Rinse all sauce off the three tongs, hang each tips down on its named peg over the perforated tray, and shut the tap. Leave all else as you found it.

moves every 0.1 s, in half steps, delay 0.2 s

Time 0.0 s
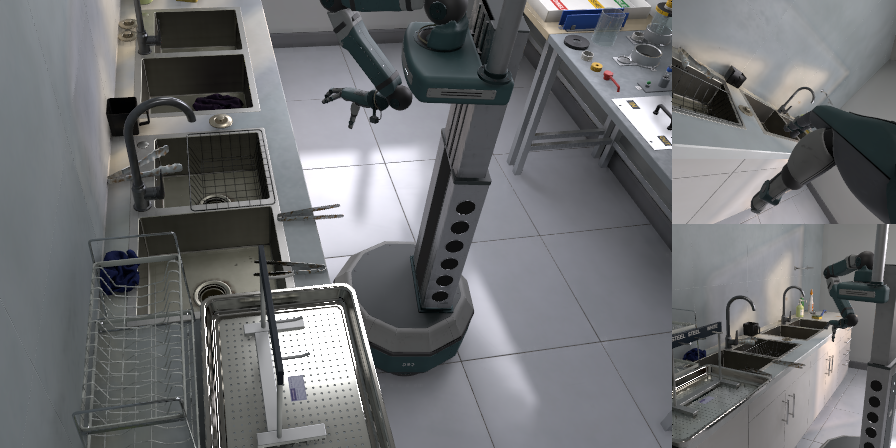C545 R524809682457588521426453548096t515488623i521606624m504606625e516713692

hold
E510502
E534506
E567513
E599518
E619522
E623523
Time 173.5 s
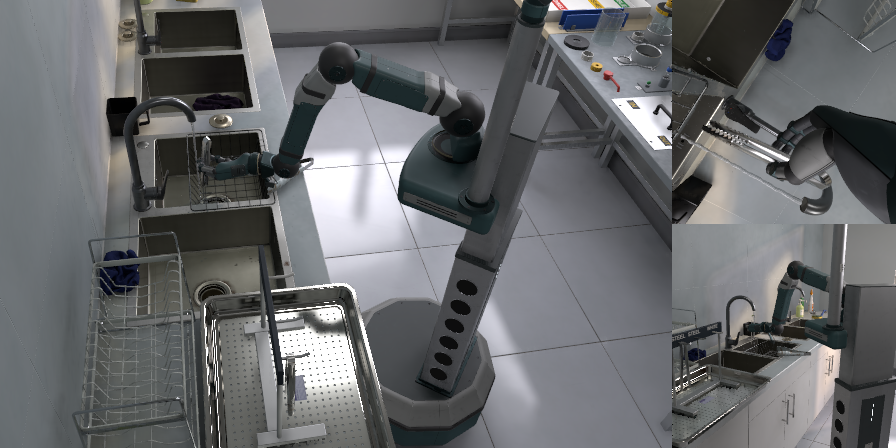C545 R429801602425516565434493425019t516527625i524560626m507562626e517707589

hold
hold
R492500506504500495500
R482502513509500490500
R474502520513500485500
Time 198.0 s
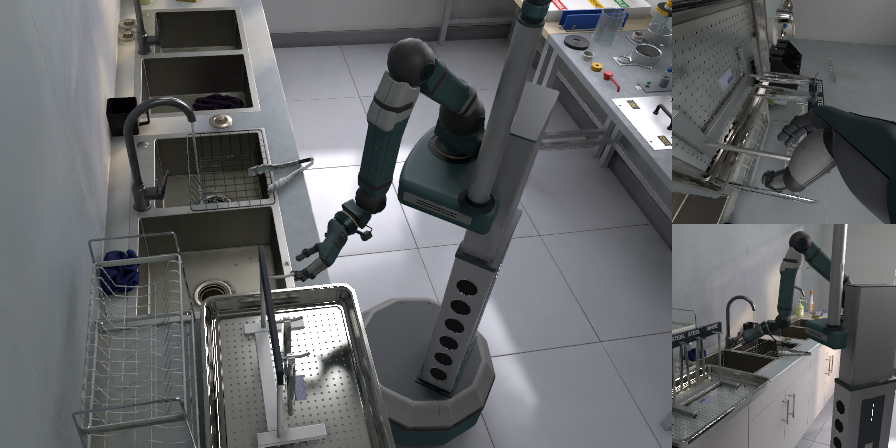C545 R497792502421561498489482402051t515514624i524579626m507580625e553676542

R427506610480546474500
R434506614480546476500
R441506618479548477500
R447506622477548477500
R452506624477548479500
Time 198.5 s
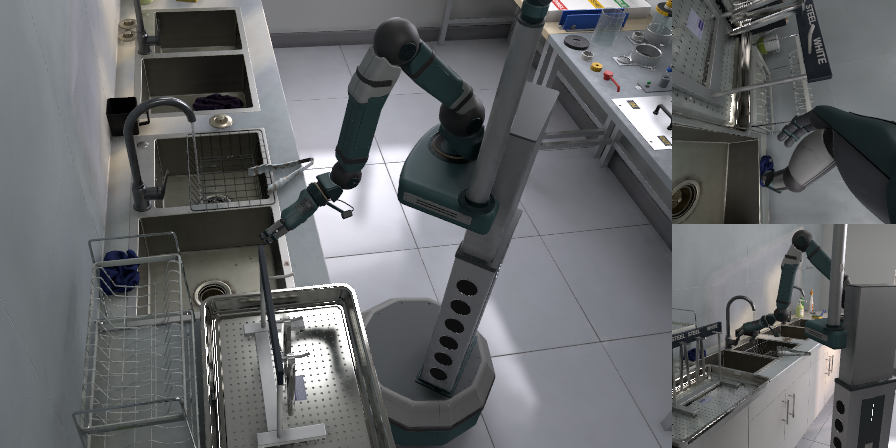C545 R480795531441580514446474420051t515514624i524579626m507580625e546673557

R459508628476550481500
R467508630476550483500
R473508632475550485500
R481508632475552485500
R489508634475552487500
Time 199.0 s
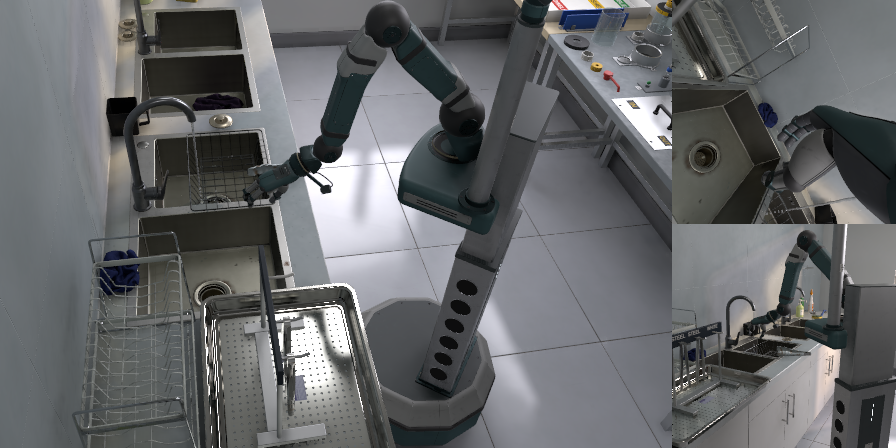C545 R471797564465592516413473459051t515514624i524579626m507580625e542672573

R495508636474552488500
R503508636474552490500
R510508634476552491500
R518508634475554493500
R526510634474554495500
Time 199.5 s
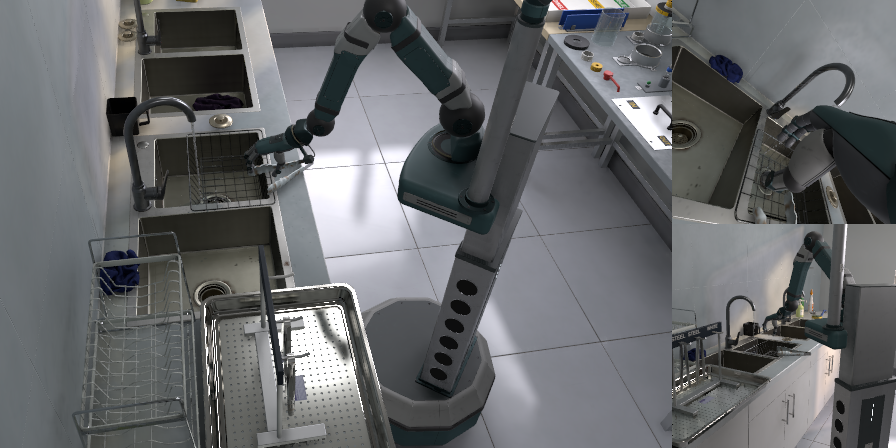C545 R470800594480598506402479506051t515514624i524579626m507580625e541672589

R533510632474554495500
R540510630474556497500
R543510618478552498500
R540508601482544499500
R531506573487532501500
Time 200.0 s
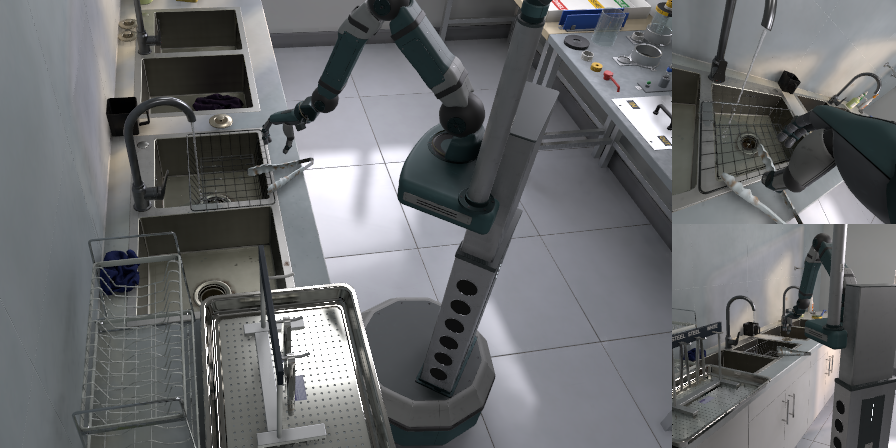C545 R478802630484598488421494561051t515514624i524579626m507580625e544673605

R518502538
hold
R503500505501500498500
hold
hold
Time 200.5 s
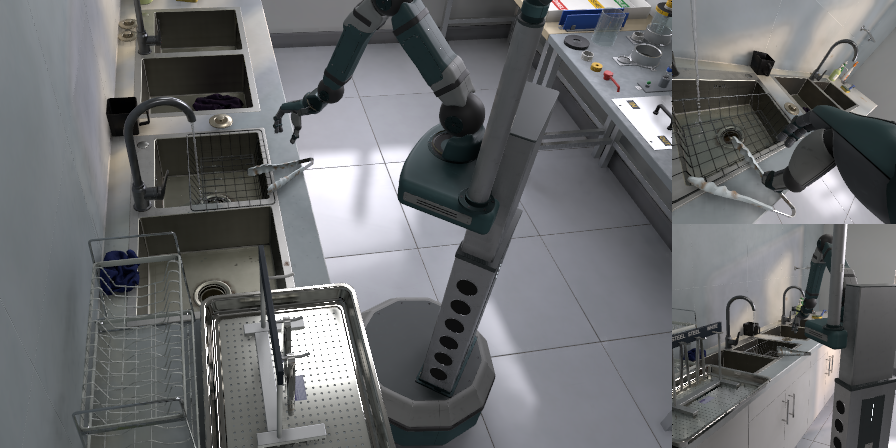C545 R484803642481597484433499574051t515514624i524579626m507580625e547673613

R500500500
hold
hold
hold
hold
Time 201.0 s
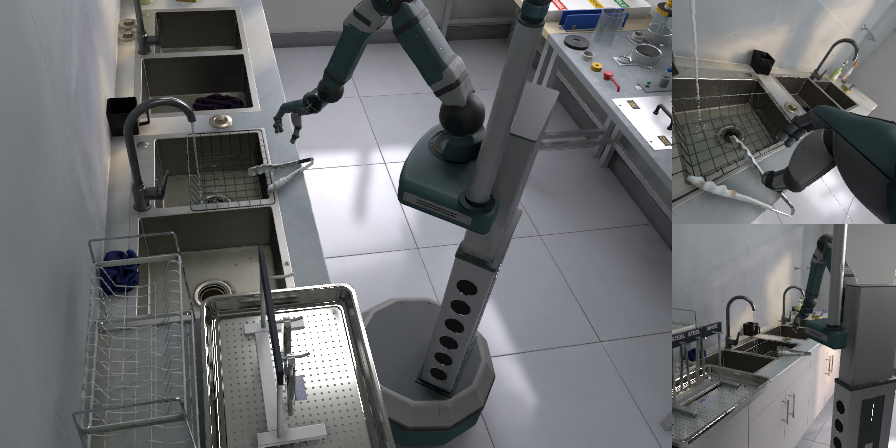C545 R484803642482597484433499574051t515514624i524579626m507580625e547673613

hold
R498538499t500488500i500512500m500512500
R498578499t500480500i500518500m500521500
R496592499498500499500t500482500m500518500
R496584499i500510500
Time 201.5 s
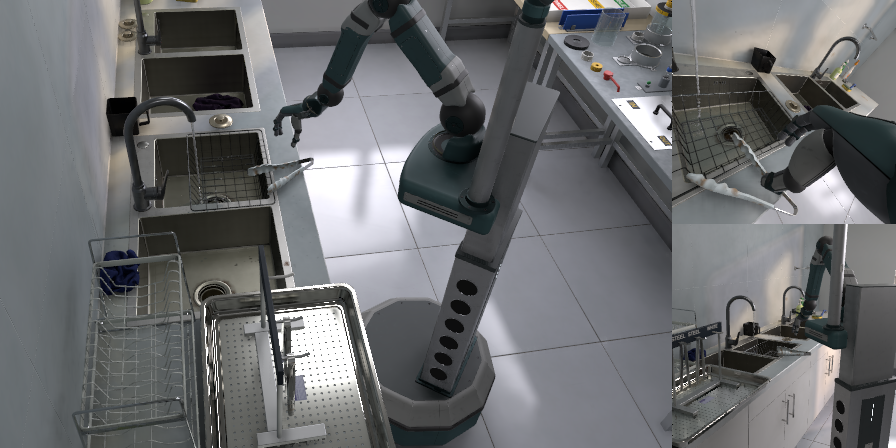C545 R484809642482597484433500574064t515508624i524586626m507586626e545676614

R501550498
R502516499i500502500
hold
hold
R499500502
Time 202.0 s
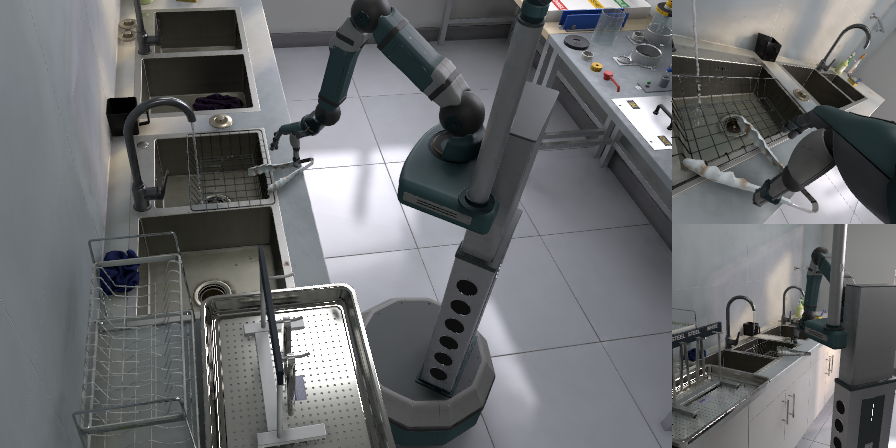C545 R483823641482597483433500574092t515493624i524600626m507600626e536689619

hold
hold
hold
hold
hold
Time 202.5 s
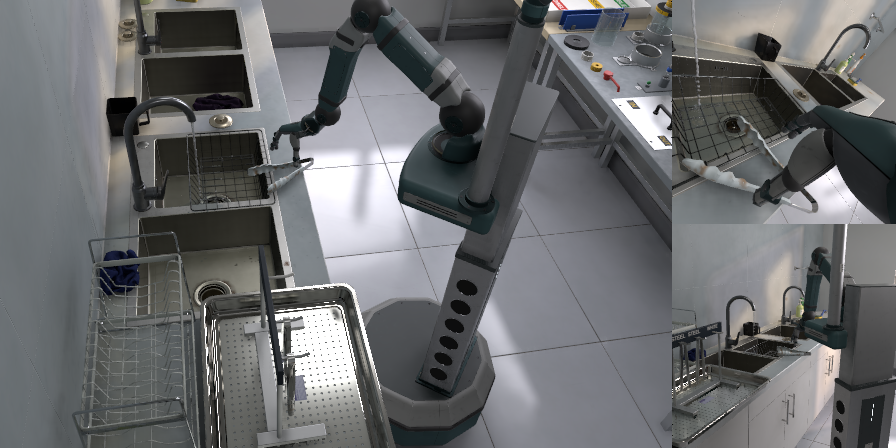C545 R483823642482597484433500574092t515493624i524600626m507600626e536689619

hold
hold
hold
hold
hold
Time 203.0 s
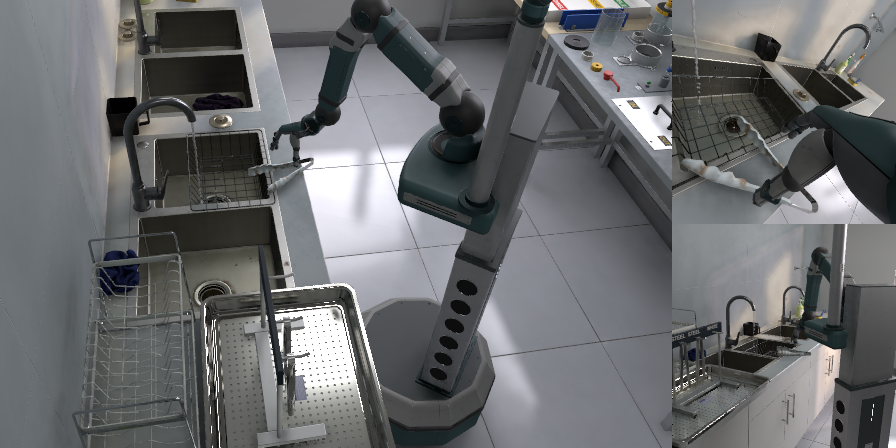C545 R483823642482597484433500574092t515493624i524600626m507600626e536689619

hold
R502514499
R506530500
R506542500
R506544500
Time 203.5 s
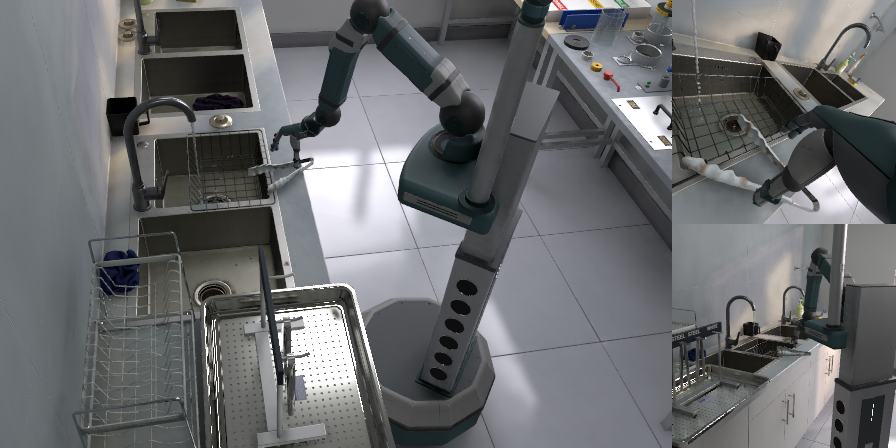C545 R483825641482597484433500574092t515493624i524600626m507600626e535689619

R504540499
R502534501
R502526501500500500500
R502520501
hold
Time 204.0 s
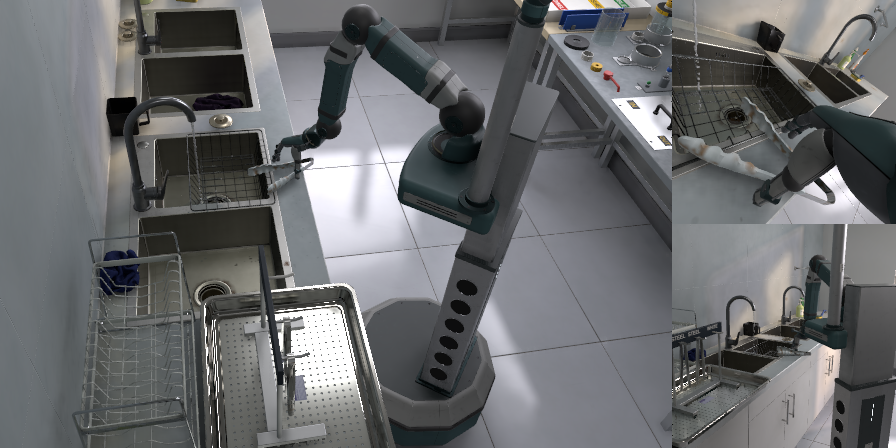C545 R484836641482597484433500574092t515493624i524600626m507600626e531699622

R500502500
R500500500
hold
hold
hold
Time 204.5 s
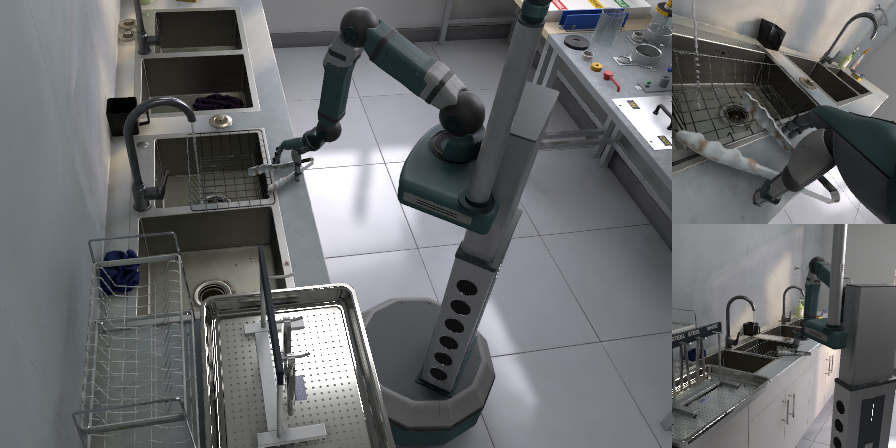C545 R485838641482597484433500575092t515493624i524600626m507600626e530701623

hold
R501500498
hold
hold
hold
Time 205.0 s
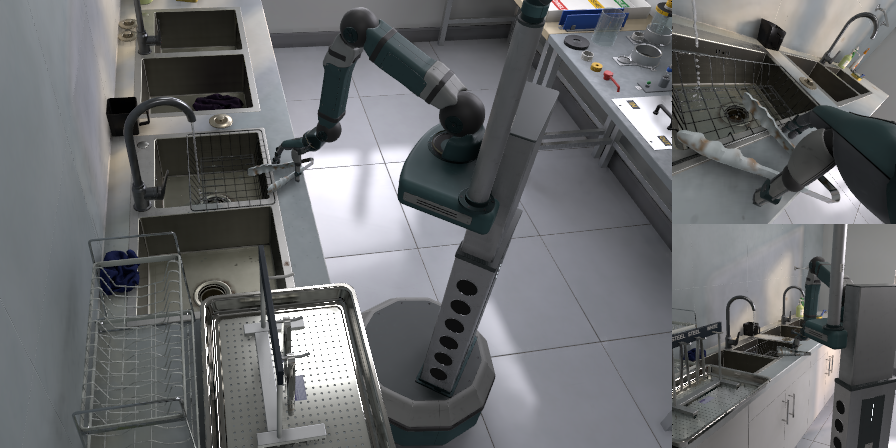C545 R485838641482597484433500574092t515493624i524600626m507600626e530701622

hold
hold
hold
Rt500507500i500495500m500495500
Rt500513500i500489500m500489500
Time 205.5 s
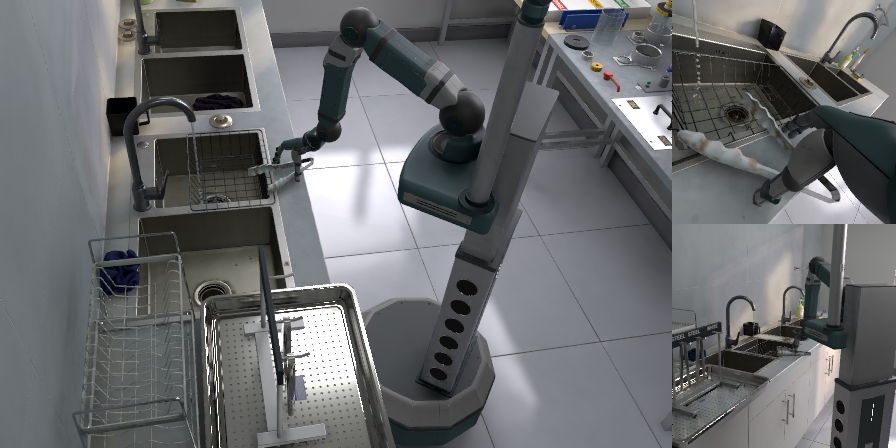C545 R485838641482597484433500574092t515493624i524600626m507600626e530701622

Rt500512500m500488500
Rt500511500i500491500m500488500
Rt500512500i500490500m500488500
Rt499500500i500501500m500488500
Rt500497500i500505500m500488500
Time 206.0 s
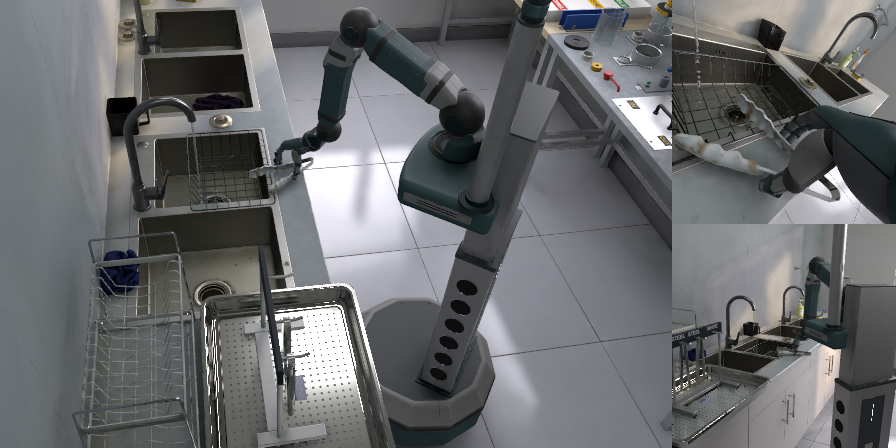C545 R485838641482597484433500574063t515508625i524588626m507585626e530701622

Rt500506499i500498499m500499499
Rt502525497i499488499m500497498
Rt503538492i499481498m499491496
Rt502531492i499485499m499485496
Rt501524492i499481496m499480494
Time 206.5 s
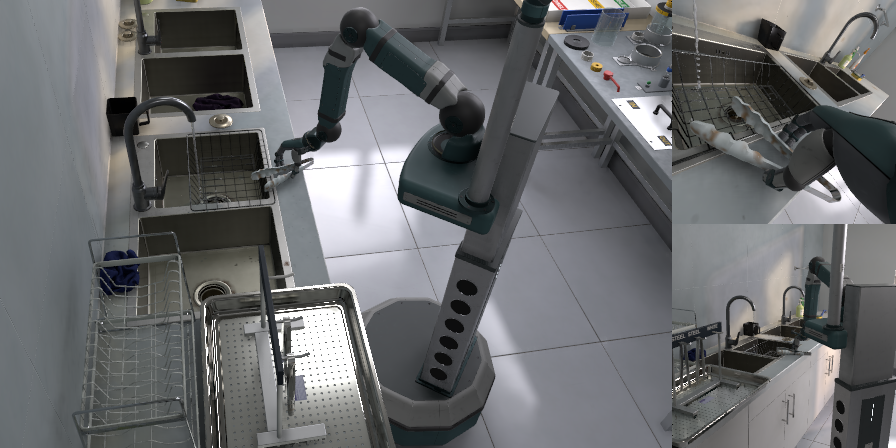C545 R485838641482597484433500574041t516522623i523580625m507577625e530701622

Rt500513496i499483496m500481495
Rt499505499i500488497m500489498
Rt498500500i500495499m500494500
Rt498496501i500501501m500500501
Rt498494502i500505501m500502501
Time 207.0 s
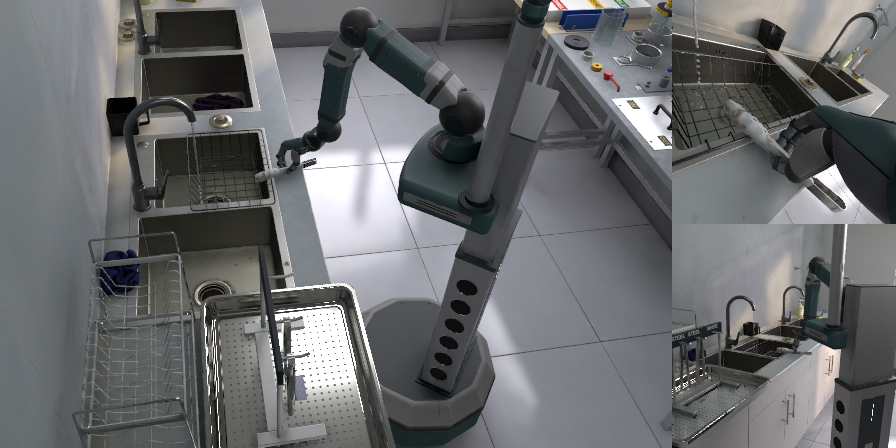C545 R485838641482597484433500574010t517538621i523564623m506561623e530701622

Rt498497502i500502501m500499501
Rt499499501m500498500
Ri500500501
hold
Rt500502499
